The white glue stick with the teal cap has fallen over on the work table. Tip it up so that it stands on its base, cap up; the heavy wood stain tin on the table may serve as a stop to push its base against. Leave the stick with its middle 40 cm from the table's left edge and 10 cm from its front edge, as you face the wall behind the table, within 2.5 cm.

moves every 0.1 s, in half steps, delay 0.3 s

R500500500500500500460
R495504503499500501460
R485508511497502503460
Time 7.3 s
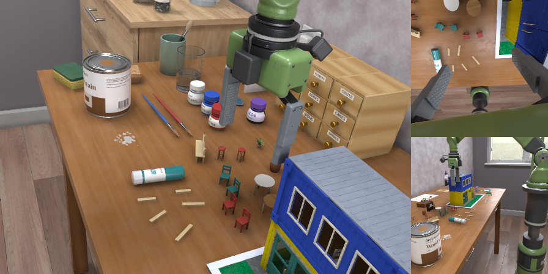C533 R525583376500600500559500419104

R469520526495504509460
R450532541492508515460
R432546558488510522472
R420554565487514526500
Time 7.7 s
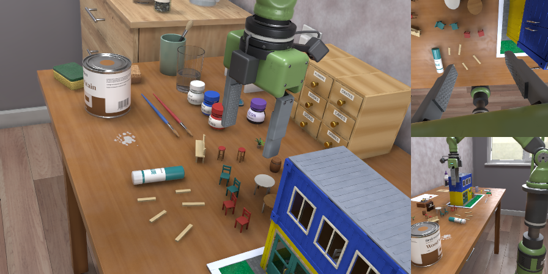C533 R523584378498600499558500419067

R413560570485516532500
R413560567483518533500
R419558564482518535500
R427554555482518535500
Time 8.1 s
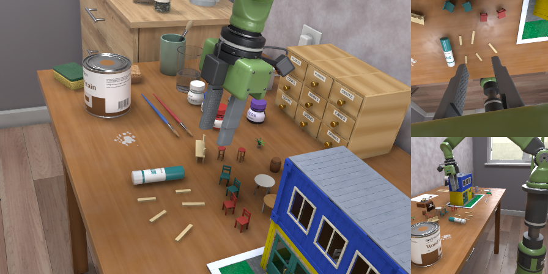C533 R510593388484598492552502415039

R439548544483518533500
R448542537485516532500
R465532525487514526500
R478522515491510519500
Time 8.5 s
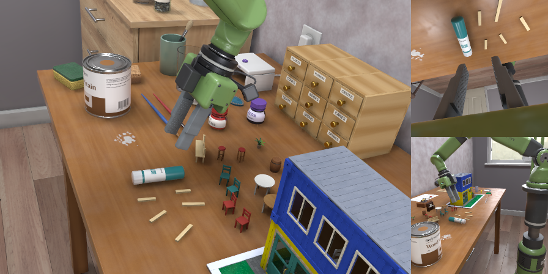C533 R495603399461591484541501409039

R489512506496506510500
R495504503499502504500
hold
hold
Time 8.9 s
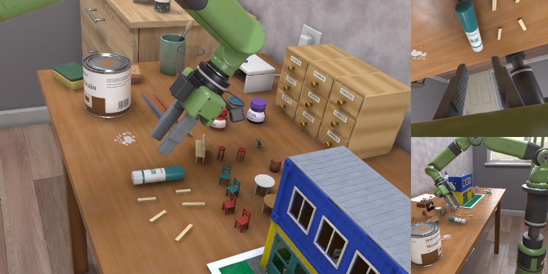C533 R489609404446582481533500406039

R503502500
R503514500
R503528500
R503550500
R503564500
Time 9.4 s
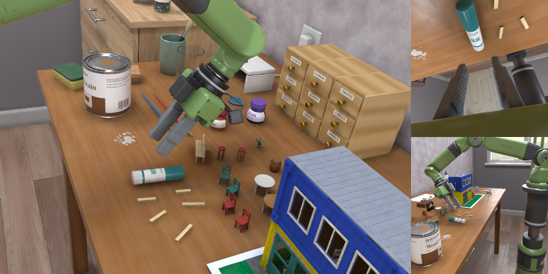C533 R488610404445581481533500406039

R500566500501502501500
R500556500
R500540500
R500526500
